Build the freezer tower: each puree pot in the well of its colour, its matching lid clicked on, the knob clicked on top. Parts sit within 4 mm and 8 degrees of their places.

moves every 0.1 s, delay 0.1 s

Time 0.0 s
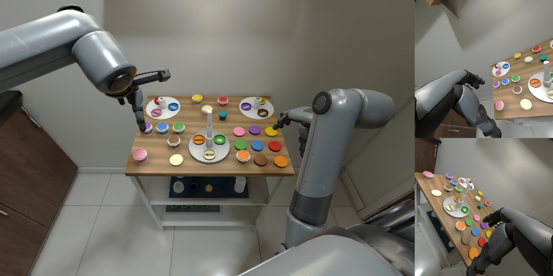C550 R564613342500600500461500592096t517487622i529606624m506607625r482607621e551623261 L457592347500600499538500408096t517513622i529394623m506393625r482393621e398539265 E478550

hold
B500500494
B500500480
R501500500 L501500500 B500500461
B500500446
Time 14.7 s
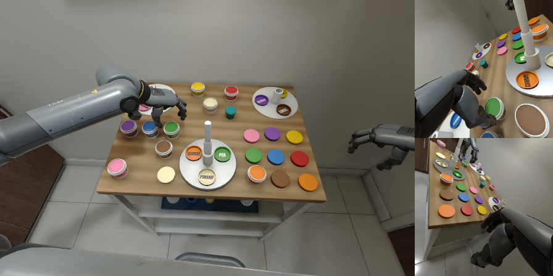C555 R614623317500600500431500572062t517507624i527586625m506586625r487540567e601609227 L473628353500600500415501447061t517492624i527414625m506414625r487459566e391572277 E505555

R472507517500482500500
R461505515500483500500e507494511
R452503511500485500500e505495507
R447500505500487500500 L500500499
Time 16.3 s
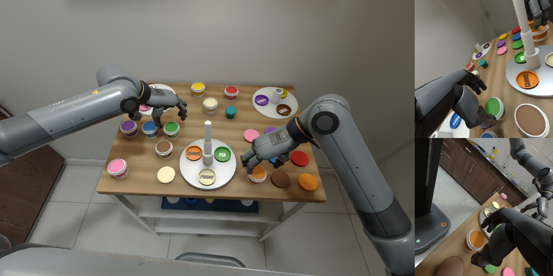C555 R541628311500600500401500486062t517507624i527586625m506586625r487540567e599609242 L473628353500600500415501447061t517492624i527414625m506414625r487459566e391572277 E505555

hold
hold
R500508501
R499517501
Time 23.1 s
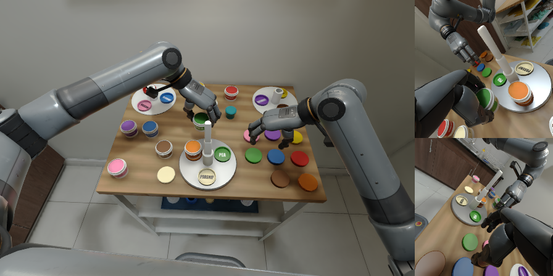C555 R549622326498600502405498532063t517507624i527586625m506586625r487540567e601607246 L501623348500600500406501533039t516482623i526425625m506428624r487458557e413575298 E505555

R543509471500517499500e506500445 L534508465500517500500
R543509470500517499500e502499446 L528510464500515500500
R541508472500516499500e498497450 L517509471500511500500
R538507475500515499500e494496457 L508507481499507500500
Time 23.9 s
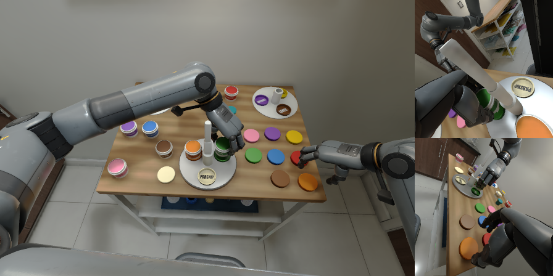C555 R579628307500600502426498568063t517507624i527586625m506586625r487540567e601606208 L516629329500600499419501558039t516482623i526425625m506428624r487458557e423579301 E505555

R500500500
hold
R500502500 L500500500
R500514500 L500505501
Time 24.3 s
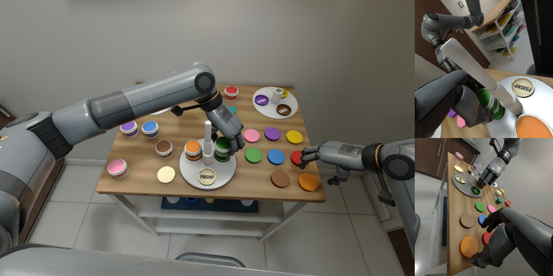C555 R580628307500600503427499568063t517507624i527586625m506586625r487540567e601606207 L516629329500600499419501558039t516482623i526425625m506428624r487458557e423580301 E505555

R500526500 L501511501499500499500
R500530500 L501514501
R500529499 L500514501
R500520499 L500511500
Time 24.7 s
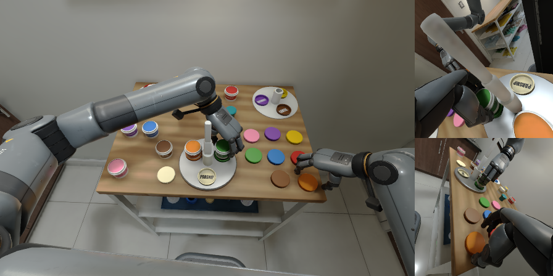C555 R580639307500600502427499568063t517507624i527586625m506586625r487540567e599606205 L516634330501600498419502558039t516482623i526425625m506428624r487458557e423581300 E505555

R500510500t500503500i500497500m500497500 L500508499t503477495i499513498m500511497r500499500
R500505500t500508500i499492500m500492500 Lt501492499i500505499m500504499
Rt500512500i499488500m500488500 L500500500t500501500i500499500m500499500r500501500
Ri500495500m500495500 Lt500501500i500499500m500499500r500501500
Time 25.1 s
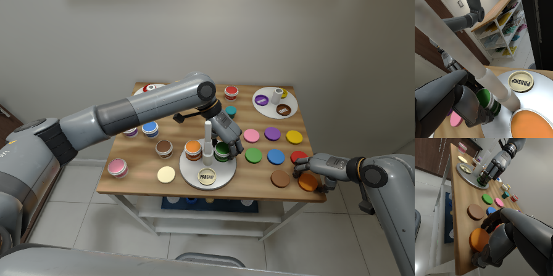C555 R580643307501600502427499568057t516508624i527582625m506581625r487540567e598607204 L516636330501600498419502558041t517483623i526424625m506427625r486457557e424583300 E505555

R500503500i500495500m500495500 Lt500501500i500498500m500498500
Rt501510499i500495499m500496498r500500499 Lt500501500i500498500m500498500
Rt502521497i499490498m500490497r500500497 Lt500505500i501494500m500493500r500500502
Rt503531494i499485498m500486496 Lt500510500i501490500m500489500r500501505
Ri499486498m500488497r500500497 Lt500508500i501493500r500500506
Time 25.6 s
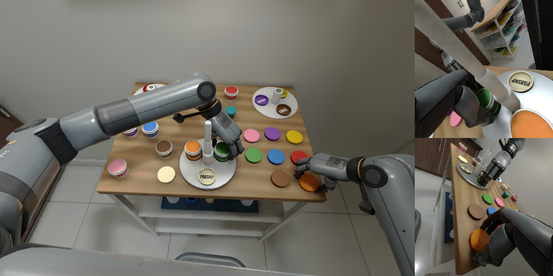C555 R580643307501600502427499568049t516511624i526578624m506576624r487540566e598607204 L516636330501600498419502558047t516486624i526421625m506424625r487459557e424583300 E505555

Rt503533493i499484497m500486496r500500497 Lt500504500r500501506
R499501501r500500497 Lr500500505
R499490501r500500497 Lr500501504
R498476501500499500500r500500497 L500497501
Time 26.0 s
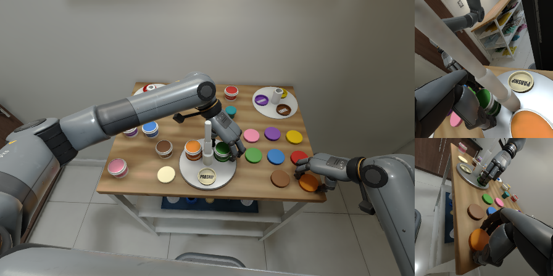C555 R580643307501600502427499568047t516512623i526577624m506575624r487540562e598607204 L516636330501600498419502558062t516493624i527414625m506414625r487460564e424583300 E505555

R490469507500493500500 L499485500
R480470514500486500500r500501498e513500532 L500473501
R474476518500483500500e511501540 L502467513502497498500
R472481520500482500500 L504466526505493497500
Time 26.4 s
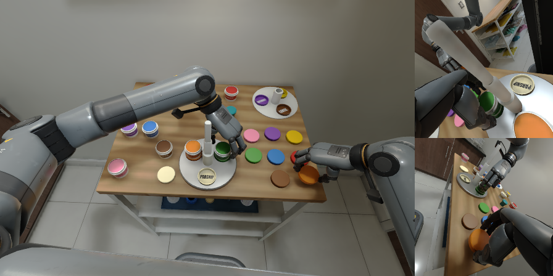C555 R575631310501600502420499560047t516512623i526577624m506575624r487540559e602606212 L516630330501600498419502558062t516493624i527414625m506414625r487460566e423580301 E505555

R470485520499482501500r500501499 L500476538507491496500
R468487520499482501500 L495489545508490496500
R466488521500482500500 L490500548508491496500e501495503
R464489522501482500500r500501499 L488505549507492497500e504495504
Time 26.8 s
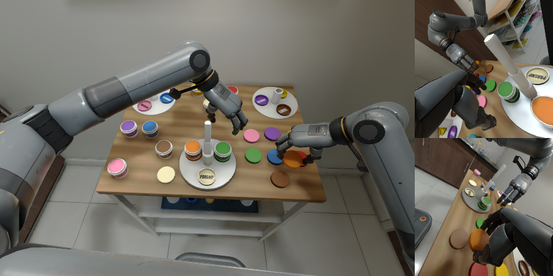C555 R562624318500600502406499535047t516512623i526577624m506575624r487542558e605605231 L516620346506600508412501547062t516493624i527414625m506414625r487460566e423576303 E505555

R463491522500482501500 L486509549506493498500
R462492522500482501500 L486512548505494498500
R459493522500482501500e481495546 L487513545504496499500
R457495521500483500500e476494545 L488513541503497499500
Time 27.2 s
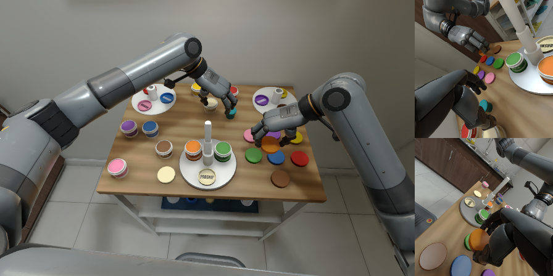C555 R546620328499600502400499508047t516512623i526577624m506575624r486543557e602603252 L510624367508598517407501538062t516493624i527414625m506414625r487460566e427575305 E505555

R454496520501483500500e474492543 L492510531
R453497519501482501500e471489541 L495507520
R451499516500483501500 L498503509
R450500512500484500500
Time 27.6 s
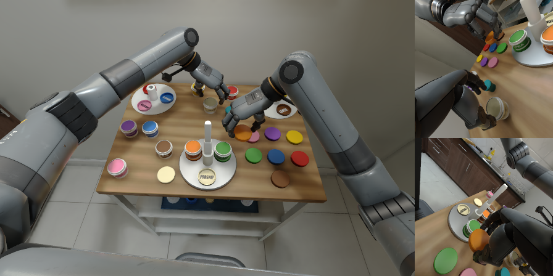C555 R526619337499600501402499481047t516512623i526577624m506575624r486543557e591599271 L506628381509598519407501536062t516493624i527414625m506414625r487460566e436573308 E505555

R449502506501484500500 L500499500
R449503499501485501500 L499500500501500500500
R454504487500487501500 L500500500
R462504478500489500500
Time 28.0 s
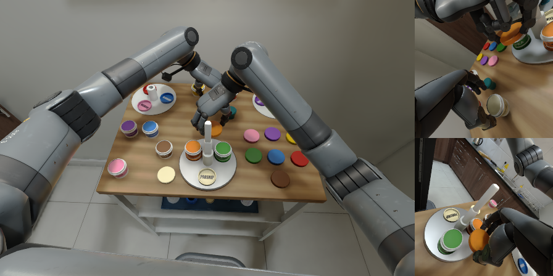C555 R504620340499600501410499457047t516512623i526577624m506575624r486543557e576594284 L506629382509598520407501536062t516493624i527414625m506414625r487460566e437573309 E505555

R475502478501493500500 L501499499
R487500483501496501500
R495501490
hold
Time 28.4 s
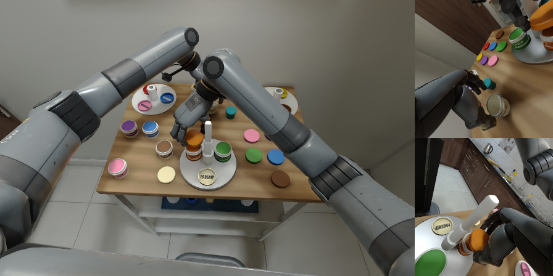C555 R492621331499600501415499447047t516512623i526577624m506575624r486543557e570595285 L506628382509597521407501536062t516493624i527414625m506414625r487460566e437573309 E505555

R501500500
hold
hold
hold
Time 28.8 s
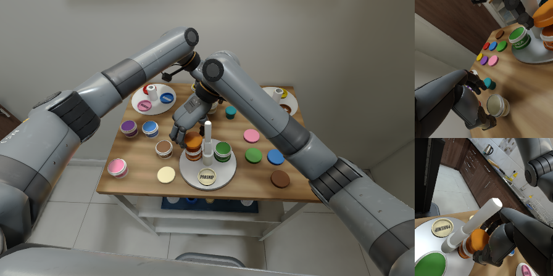C555 R492621330498600501415499447047t516512623i526577624m506575624r486543557e570596284 L506628382509597521407501536062t516493624i527414625m506414625r487460566e437573308 E505555

R499508500 L500508501
R498516500499500500500t505533493i499483497 L500517501500500501500
R498518501 L500522501
R499517501 L500521500
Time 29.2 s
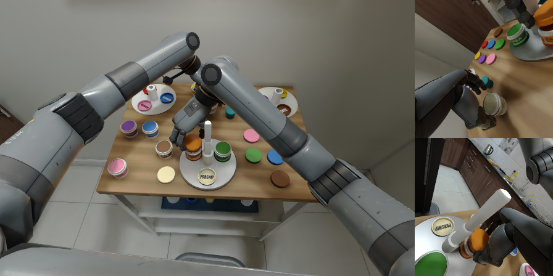C555 R491625330498600500415498447047t516512624i526577625m506575624r486543557e570596284 L506633383508598521407500536062t516493624i527414625m506414625r487460566e438574308 E505555

R500516500 L500517500501500500500
R500515499t504537490i498481496m500484496 L500511500t500497500i500503500m500503500
R500513499t504541488i498479495m500482495 L500505500t500491500i499508500m500508500
R500516500i498478495 L500503500t500488500i499512500m500512500
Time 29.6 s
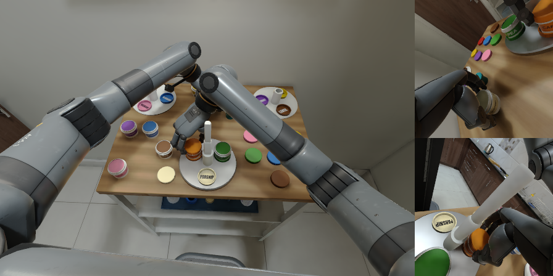C555 R491630331498600501415498447047t517512624i526577625m506575624r486543557e569598283 L506640383508597521407500536060t516492624i527415625m506415625r487460566e441577308 E505555

R500516500m500481494 Lt500489500i499512500m500512500
Ri498479496 Lt501490500i499507500m500505500
Rt504542488 Lt501495499i500503499m500502499
Lt502479496i499510498m500509497r500499498
Lt503466490i499517496m500517494r500500497
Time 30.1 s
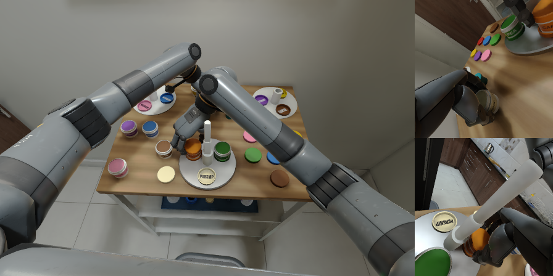C555 R491631331497600501415498447046t517512623i526577624m506574624r486543557e569598283 L506640383508597521407500536043t516484624i526424625m506424625r487460566e441577309 E505555

Lt504462488i498520495m500519493
Rt504541489i498480496m500483495 L499501503t504461487i498523494m500521493r500500497
L498501504r500500497
hold
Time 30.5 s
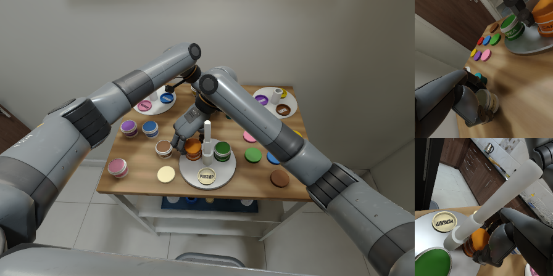C555 R491631331497600501415498447046t516512623i526577624m506574624r486543557e569598283 L506640383508597521407500536040t516481623i526425625m506425624r487460563e441577309 E505555

Rt504540490 Lr500500497
L500502502
hold
R500511500t502527495i499487498m500489497 Lt505464488i498521495m500520493r500499498
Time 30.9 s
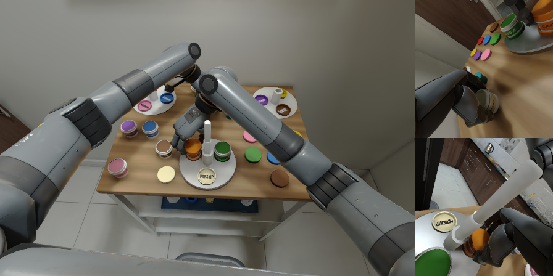C555 R491631331497600501415498447046t517512623i526577624m506574624r486543557e569598283 L506640383508597522407500536040t516481623i526425625m506425625r487460559e441577309 E505555

R500505500t500506500i500497500m500497500 Lt505466489i498520495m500519493r500499498
R500499500t500499500i500501500m500501500 Lt504468490i498519496m500518494
R500499500t500499500i500502500m500501500 Lt504469491r500499499
R500499500t500499500i500502500m500502500 Li499518496r500499499
R500496500t500499500i500502500m500502500 Lt504470492m500517495
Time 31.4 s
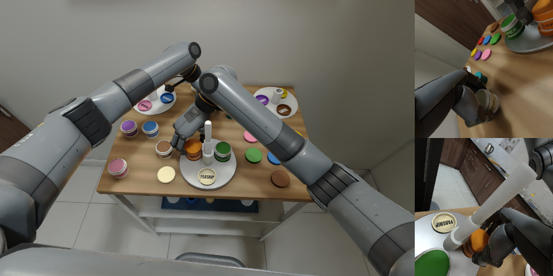C555 R491630330498600500415498447051t516509623i526578624m506575624r486543557e570598283 L506640383508597521407500536040t516481623i526425625m506425625r487459557e441577308 E505555

R500490500500501500500t500496500i501506500m500508500r500499502 Lr500499499
R500480501500502500500i501508500m500510500r500499505
R502473503500505500500t501498500i501506500r500499505
R505472506500511500500r500499506
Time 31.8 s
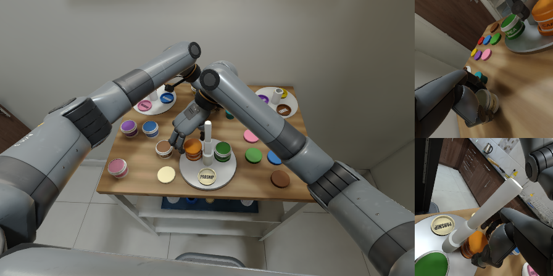C555 R491626330498600500415498448060t516506623i527584624m506582624r487542559e570597284 L506640383508597521407500536040t516482623i526425625m506425625r486457556e441577308 E505555

R509476507500516500500t500501500r500499505
R513481508500518500500t500501500r500499504
R517487508500519500500
R520492507500518500500r500500501
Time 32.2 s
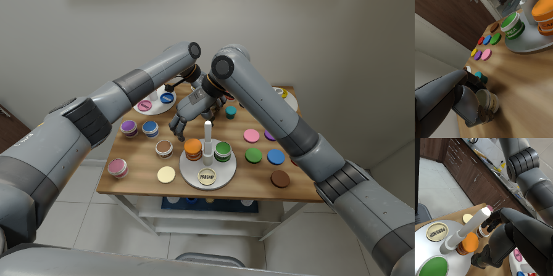C555 R495615333498600501405499467063t517506623i527586624m506586624r487540565e574596283 L506640383508597521407500536040t516482623i526425625m506426625r486457556e441577308 E505555

R523497506500518500500r500500501e513510486
R525502505500518500500
R527506504500518500500 L500497500
R529509503500518500500 L500483500
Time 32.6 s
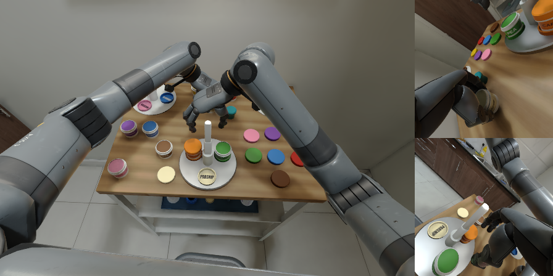C555 R504613336498600501400498495063t517506623i527586624m506586624r487540566e580600277 L506640383508597521407500536040t516482623i526425625m506426625r486457556e441577308 E505555

R530511501500518499500 L499467500
R531513498500518499500 L497455497e482484503
R531514496500518500500 L493452490500501500500e476484501
R530514495500517500500 L486457478500504500500e466489495
